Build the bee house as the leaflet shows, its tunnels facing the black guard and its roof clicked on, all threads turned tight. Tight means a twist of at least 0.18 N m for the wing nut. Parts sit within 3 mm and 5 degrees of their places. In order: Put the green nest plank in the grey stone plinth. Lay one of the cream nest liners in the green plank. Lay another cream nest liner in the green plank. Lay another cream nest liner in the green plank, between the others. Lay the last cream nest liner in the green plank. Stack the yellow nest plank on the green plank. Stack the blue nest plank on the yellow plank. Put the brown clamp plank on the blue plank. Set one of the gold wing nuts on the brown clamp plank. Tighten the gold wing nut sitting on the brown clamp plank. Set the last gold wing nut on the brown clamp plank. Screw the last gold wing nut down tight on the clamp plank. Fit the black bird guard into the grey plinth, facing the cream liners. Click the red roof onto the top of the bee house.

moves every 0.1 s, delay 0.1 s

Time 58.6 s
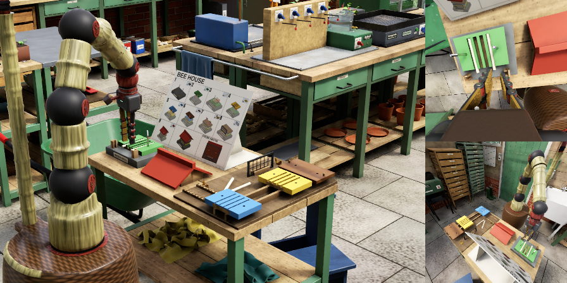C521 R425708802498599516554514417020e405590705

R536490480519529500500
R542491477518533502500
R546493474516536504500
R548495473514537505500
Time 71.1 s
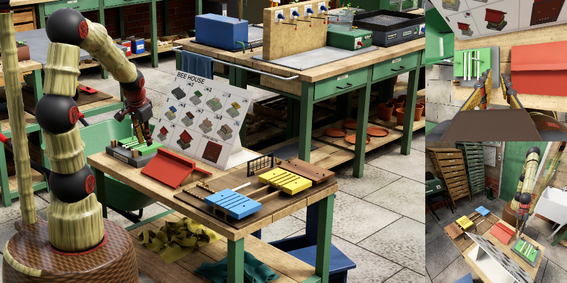C521 R442706790511589544569524432020e402586683

R548494450502502489500
R550496451498503490500
R552496452495503491500
R554498454492503493500
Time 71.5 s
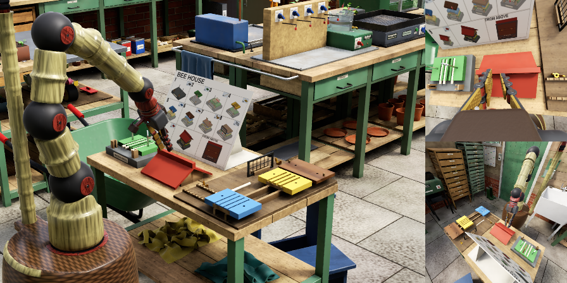C521 R461705770525585546570517431020e396586669

R556499455490503494500
R557502457488503497500
R558503459487503500500
R559507461485502504500
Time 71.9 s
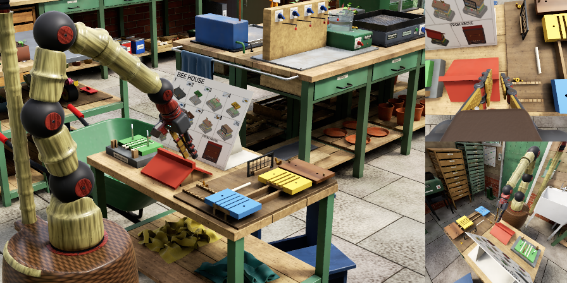C521 R484705754531589534569504427020e396586672

R559510463485502507500
R556515467485502511500
R550518471485501514500
R539522478486500515500
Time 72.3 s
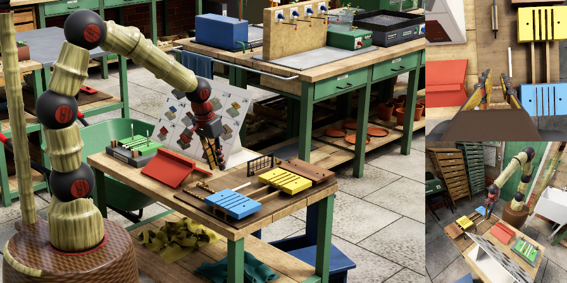C521 R506710740520597516567498426020e414587683

R527525485488500515500
R514524492492501512500
R505519497495501507500
R500510499498500503500
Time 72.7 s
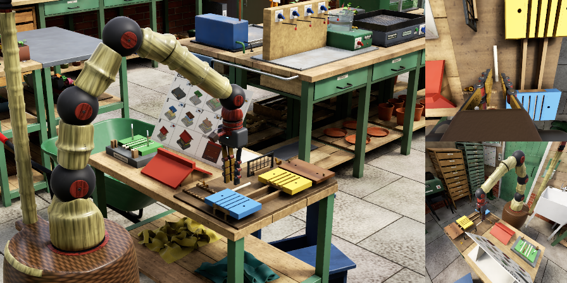C521 R517720735501600502567501426020e436593693

R498503499
hold
hold
hold
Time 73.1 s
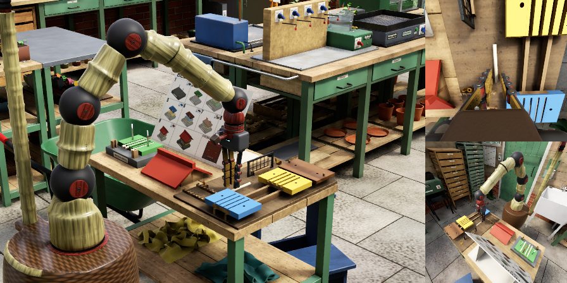C521 R516722735500600501568501426020e439595694

hold
hold
R499498500
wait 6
R500504500
R500509500499501499500
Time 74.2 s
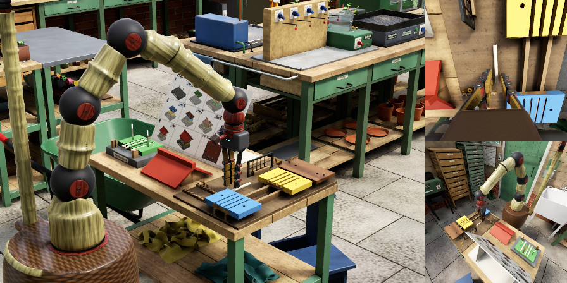C521 R516722735500600501568501426020e439595694

R500512500
R499510500
hold
hold
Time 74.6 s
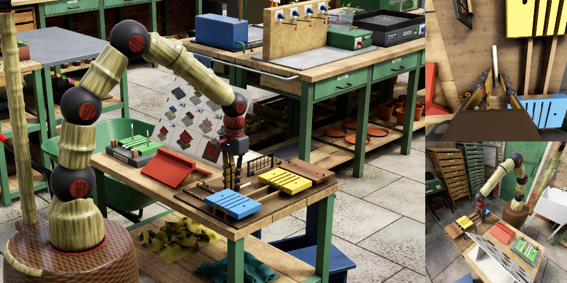C521 R517727736501600500567499426020e441597696

hold
R499499499500500500489
hold
hold
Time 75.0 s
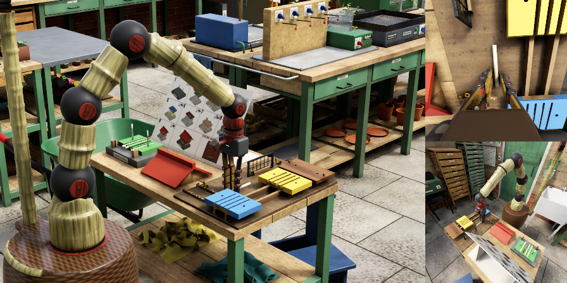C521 R516727736501600500567499426020e441597696

hold
hold
hold
R500498500501500500497
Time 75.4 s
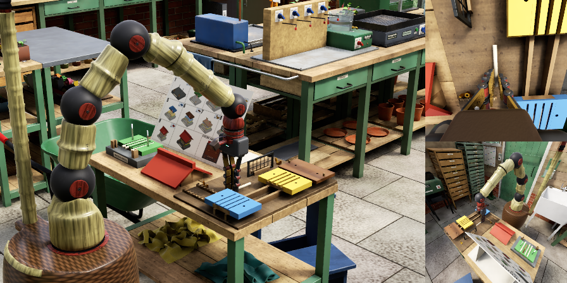C521 R516727736501600500567499426009e441597696

hold
hold
hold
hold
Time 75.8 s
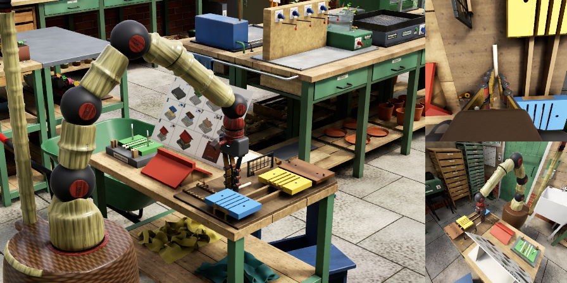C521 R517727736500600500567500426008e441597696

hold
R499499499
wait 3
R498486501
R495474504
R484464514
R470465525
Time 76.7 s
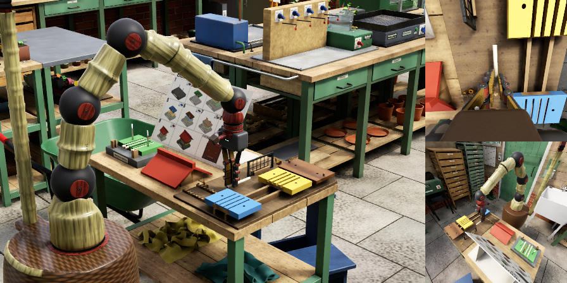C521 R515721737501600501567500426008e439595695

R461468535500500501500
R455474539
R454479540
R453482541
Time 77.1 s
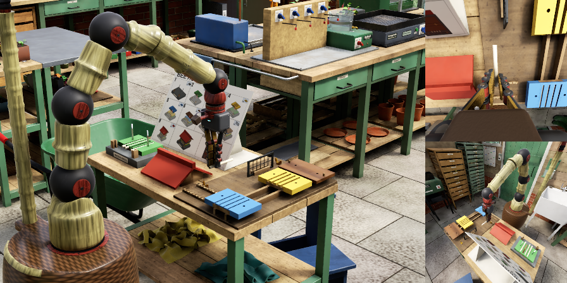C521 R499709751500600500567500426008e428591694

R452484541501499502500
R452486542
R452488542
R452489542
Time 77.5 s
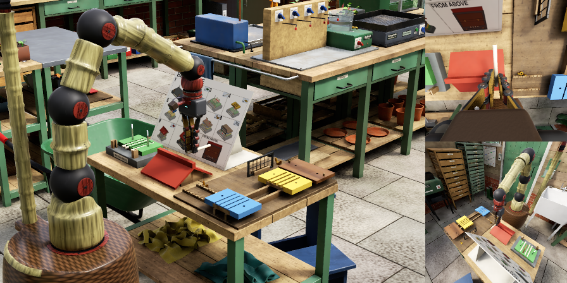C521 R480703767500600500568501426008e419589696

R452490542
R452490542501500502500
R452491542
R452492543500500502500
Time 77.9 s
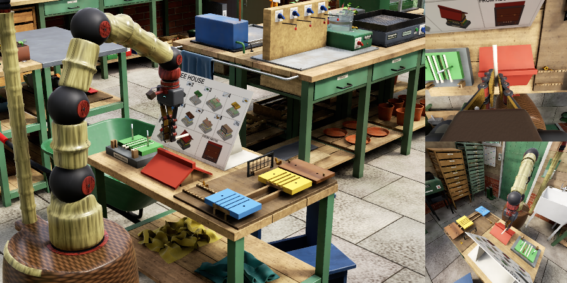C521 R460700784499600501568501426008e414589700

R451493543500500502500
R451494543500500502500
R451496542499499503500
R453499541498499503500
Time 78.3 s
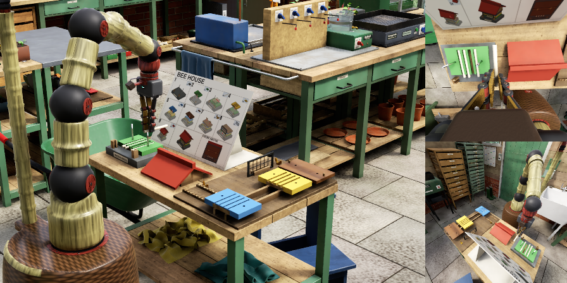C521 R441697801497600499568501426008e411590708

R461509534497500503500
R471519525497500502500
R484528512498500502500
R494531504
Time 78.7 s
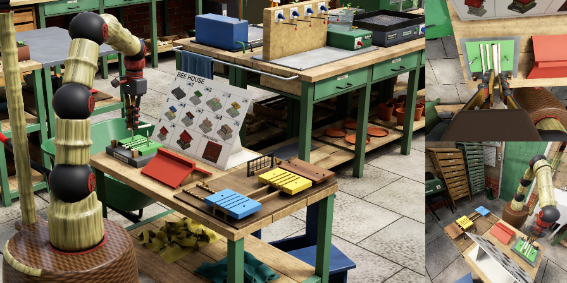C521 R426702814495600494568499427008e409595721

R499529498
R500524498
R500513499
R500504499
